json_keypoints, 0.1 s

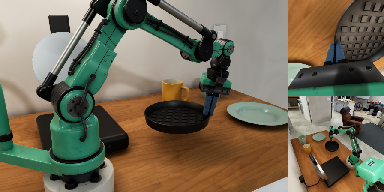R 296 -234 97, -5 14 -99, -34 93 15, 3. Camera -391 -278 373, 89 31 -33, 32 -95 0
{"arm": {"points": [302.0, -250.8, 216.1, 299.6, -244.8, 95.7, 292.0, -223.9, 99.0]}}

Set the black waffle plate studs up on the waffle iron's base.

{"arm": {"points": [300.8, -239.4, 219.7, 297.3, -229.9, 99.7, 290.5, -211.4, 103.0]}}
